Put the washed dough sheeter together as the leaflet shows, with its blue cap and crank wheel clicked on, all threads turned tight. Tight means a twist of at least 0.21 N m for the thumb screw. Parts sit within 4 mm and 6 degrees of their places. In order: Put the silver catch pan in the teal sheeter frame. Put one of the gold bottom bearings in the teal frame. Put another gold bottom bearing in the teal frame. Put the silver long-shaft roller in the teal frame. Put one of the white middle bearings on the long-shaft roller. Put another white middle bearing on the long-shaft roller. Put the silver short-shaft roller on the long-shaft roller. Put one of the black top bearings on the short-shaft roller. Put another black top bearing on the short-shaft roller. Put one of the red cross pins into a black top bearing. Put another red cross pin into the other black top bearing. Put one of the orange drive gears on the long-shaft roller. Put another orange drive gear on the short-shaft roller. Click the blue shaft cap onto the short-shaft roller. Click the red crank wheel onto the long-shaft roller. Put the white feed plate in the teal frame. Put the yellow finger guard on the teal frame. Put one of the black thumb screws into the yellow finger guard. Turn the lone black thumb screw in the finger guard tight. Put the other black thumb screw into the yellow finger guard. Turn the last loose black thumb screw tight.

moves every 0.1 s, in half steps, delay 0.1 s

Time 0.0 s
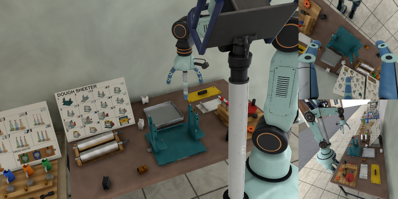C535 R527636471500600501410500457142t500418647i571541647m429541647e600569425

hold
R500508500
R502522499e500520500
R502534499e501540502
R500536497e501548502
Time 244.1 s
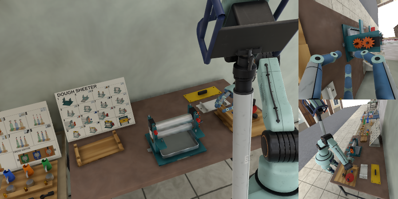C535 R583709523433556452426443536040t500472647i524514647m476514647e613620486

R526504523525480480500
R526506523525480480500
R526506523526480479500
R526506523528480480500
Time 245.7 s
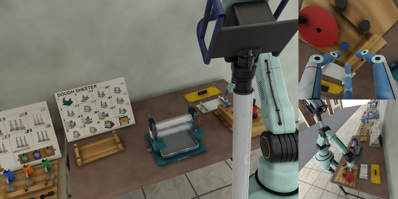C535 R607721542497600497411496454042t500471647i525514647m475514647e605605475

R505508504
R501504502
hold
hold
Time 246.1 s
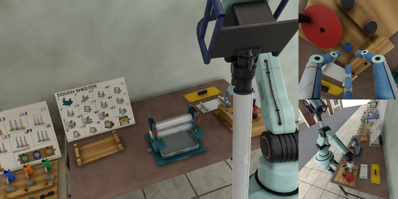C535 R608722543500600500412500452042t500471647i525514647m475514647e605605475

hold
Rt500499500i501501500m508495500
hold
hold
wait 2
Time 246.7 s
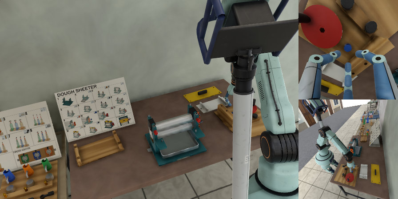C535 R608722543500600500412500452037t500470647i526515647m482510647e605605475

hold
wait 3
R501518502
R500534503500498500500
R500538503
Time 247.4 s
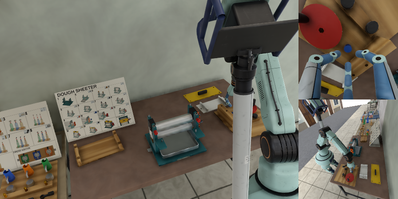C535 R608725543500600500412500452037t500470647i526515647m483509647e605606476

R500538503
R500538500
R500536500
R500528500
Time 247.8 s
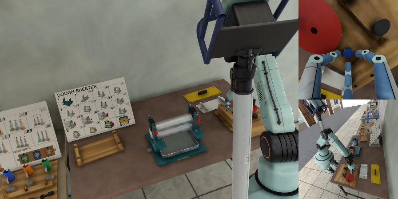C535 R608733544500600500413500451037t500470647i526515647m483509647e605611480

R500520500
R500512500
hold
Rt500499500
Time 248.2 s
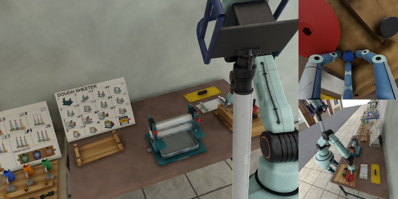C535 R608737544500600500413500451037t500470647i526515647m483509647e605613482

hold
Rt500505500i495497500m505498500
hold
Rt500505500m505498500
Rt500505500i495497500m505497500
Rt500505500i495497500m505497500
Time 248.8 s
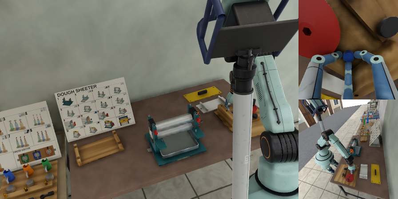C535 R608737544500600500413500451027t500475647i522513647m487508647e605613482

Rt500503500i498499500m505497500
Rt500512495i485491492m515491490
Rt500524487i470483480m528483476
Rt500532479i462477467m535480464
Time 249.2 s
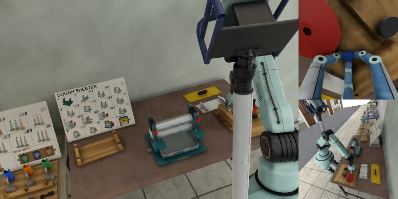C535 R608737544500600500413500451020t500478647i519511647m492505647e605613482

Rm530484471
Rt500520488i478483481m518490484
Rt500514492i487486488m500500506
Rt500487510i523505519m473516530
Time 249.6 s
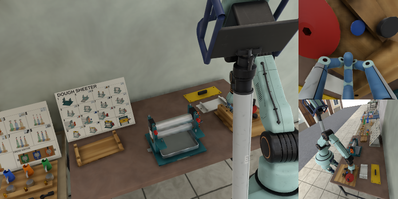C535 R608737544500600500413500451010t500497637i490503630m522487618e605613482

Rt500491509i521504518
R500496500t500498507i518502515
R500476500i505497504
R499452498t500505500i499496501
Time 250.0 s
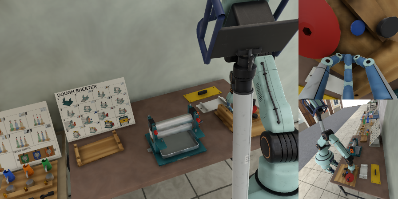C535 R608737544500600500413500451004t500491646i506507646m511495637e605613482

R498428497497504502500i501496499
R494412495492506506500t500506497i499494497m489503507
R483416490484512509500t500507497i498493497m490502507
R477434485478518514500i497492497m490502506
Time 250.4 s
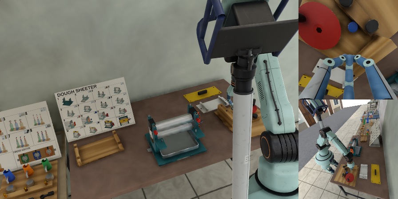C535 R607722543498600498411497454003t500493648i506509647m510498638e605606476

R473452483473520517500m490502506
R473464483473520517500
R473474483473520517500
R473480483471520518500
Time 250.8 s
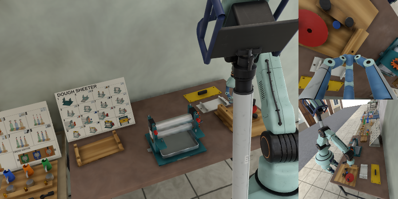C535 R602711539488598484407483466003t500493648i506509647m510498638e606605475

R474484481472520520500
R474488481474518519500
R474490481474518519500
R474494481475518520500
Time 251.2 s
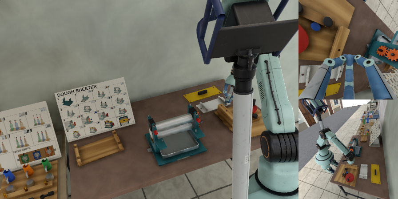C535 R595706534470589466408464488003t500493648i506509647m510498638e608609479

R473496480475518520500
R473496480475520520500
R473498480476520522500
R475500479476518522500
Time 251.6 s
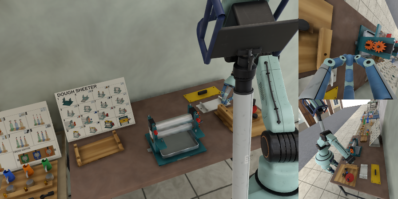C535 R589705529452576456414450509003t500493648i506509647m510498638e610613482

R474502477475518523500
R472500478477518524500
R473502480477518524500
R474504477477518524500
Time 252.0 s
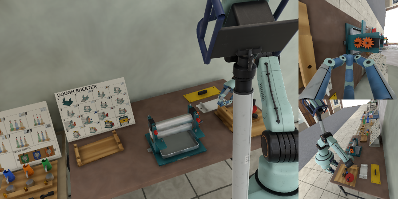C535 R582704525434558452425440529003t500493648i506509647m510498638e612617485

R474504477477516524500
R472506478479518525500
R472506478480518527500
R471508477481518526500
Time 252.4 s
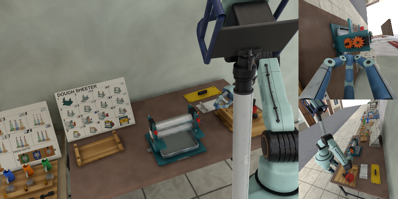C535 R576704520419537454442435549003t500493648i506509647m510498638e614621487

R471508477481518526500
R471508477481516526500
R474510477483516524500
R476508480486514522500
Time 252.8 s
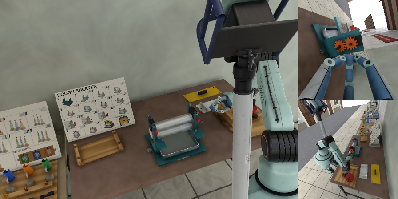C535 R569705515409514461462434564003t500493648i506509647m510498638e615626490

R485506486492510516500
R491504491496506508500
hold
R499500498498500501500
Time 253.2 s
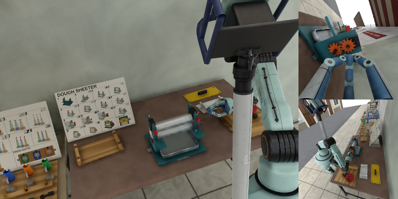C535 R565706512405501469476435572003t500493648i506509647m510498638e614629492

R500500500
hold
hold
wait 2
R517486507502494486500t500504497i499495498m488504507
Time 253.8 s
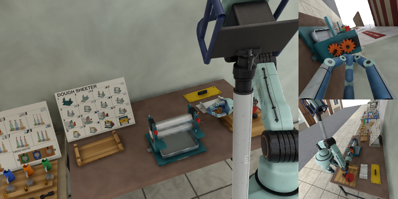C535 R565707512405500469476435572003t500493648i506509647m510498638e614630492

R534474513503488473500t500493499i507500499m478509509
R542480514507486468500t500483499i516506500m468515509
R542494514507486468500t500479499i519507500m466517509
R540502515508488467500t500484499i514504500m477512503
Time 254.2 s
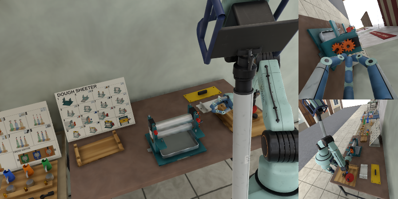C535 R571703514409516462461438568008t500485647i512511647m496503643e616623488

R540504515510488466500
R542506514510488466500
R542506514511490467500
R539508514512490469500
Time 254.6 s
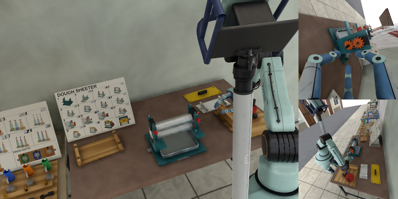C535 R581705517419540457441446560044t500469646i526515647m474515646e616618485

R539510514514490468500
R539512514516490467500
R539512514516490467500
R541514512517490468500
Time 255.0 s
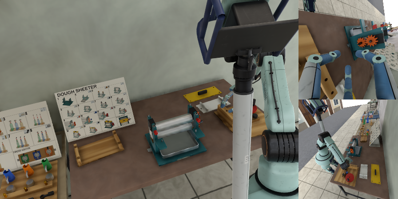C535 R590708520435562457425457550045t500469646i526515647m473515646e615613482

R542512514519492469500
R541514512519492469500
R540514511519492469500
R541516512521492470500
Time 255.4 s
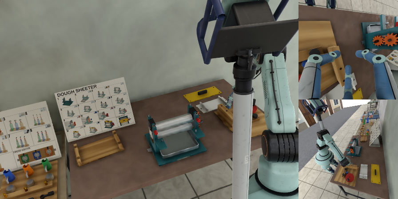C535 R600711523454581463414469540045t500469646i526515647m473515646e614608478

R541514512522492472500
R540516511523492471500
R541516512525492473500
R541518512526492474500
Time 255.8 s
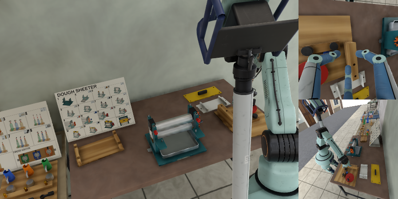C535 R609715526475593475407483531045t500469646i526515647m473515646e612604474

R540518511526492474500
R537516510525492477500
R533514508522492482500
R523510505515494487500
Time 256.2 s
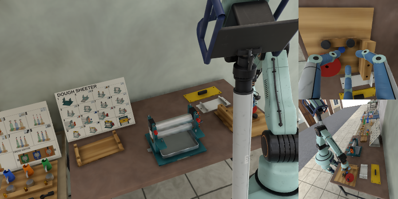C535 R619719529493599493403495523045t500469646i526515647m473515646e610600469

R512506503509498491500
hold
hold
hold
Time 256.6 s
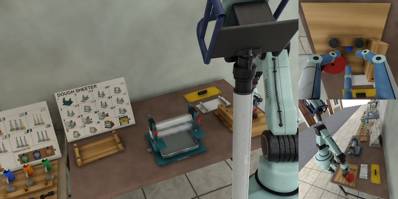C535 R622720530500600500402500521045t500469646i526515647m473515646e610598468

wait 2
R500506500t500504500i495498500m504498500
R500512500500504500500
R500516500500506500500t500504500i496497500m504498500
R500516500500506500500t500504500i496497500m504498500
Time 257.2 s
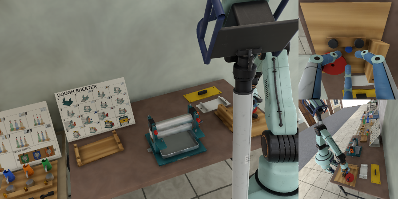C535 R622722530500600500402500522039t500472646i523514647m476514646e610599469

R498514501500506500500t500504500i496497500m504498500
R498514501t500504500i495498500m504498500
R501516502500504500500t500504500i495497500m504498500
R500516500500506500500t500504500i495497500m504498500
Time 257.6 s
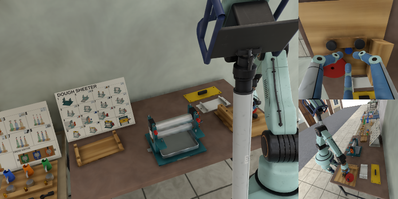C535 R622725531500600500403500526029t500477646i518511647m480511647e610601470

R500514500500506500500t500504500i495497500m504498500
R498514501500504500500t500504500i495497500m504497500
R498514501500504500500t500504500i495497500m504497500
R500514500t500504500i495497500m504497500
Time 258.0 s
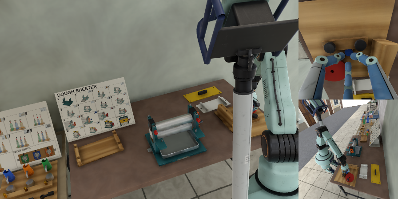C535 R622728531500600500404500529019t500481646i513508647m484509647e611602472

R500514500t500504500i495497499m505498500
R500512500t500504500i495497499m505498500
R500512500t500504500i495497500m505498500
R500512500t500504500m505497500
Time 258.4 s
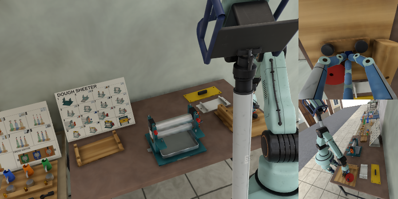C535 R622731531500600500405500530006t500487646i507504646m490506647e611604474

R500512500t500504500m505497500
R500512500t500505500m505497499
Rt500505500
Rt500503499i495498498m505497498
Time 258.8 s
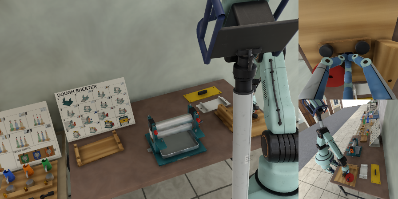C535 R622733531500600500405500530000t500491647i506502648m493504648e611605475

Rt500505497i493497496m508496496
Rt500509494i488494492m514492492
R500510500t500514492i482490487m519489487
R498508504t500514492i481490487m520489487
R496508508
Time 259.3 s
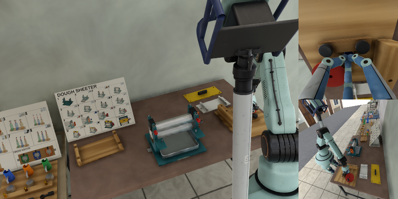C535 R622733531500600501405500530000t500492646i505502647m494503647e611605475

R491508511
R485508513
R482508513
R481506511t500512494i484492490m516491490
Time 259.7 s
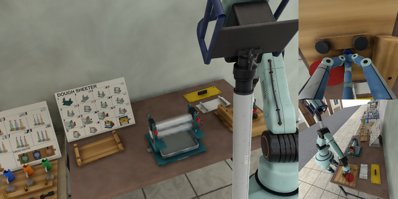C535 R620734534500600500405500530000t500492647i505501647m494502647e610606476

R481506508t500513493i483492489m517491488
R481508508i482491488m519490487
Rt500514492
hold
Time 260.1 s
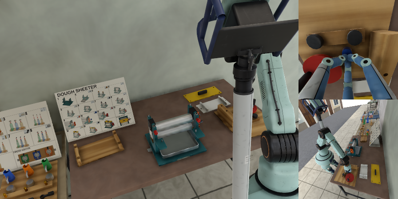C535 R616734536500600500405500530000t500492647i505501647m494502647e608607477

hold
R498496501
R498486501
R500486500
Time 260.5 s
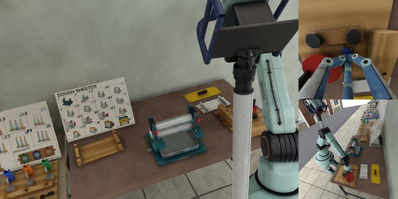C535 R616733536500600500405500530000t500492646i505502647m495503647e608607477

hold
hold
hold
R500490500500496500500t500511494i485492489m516492489
R500480497500490500500t500499497i498500495m502499495
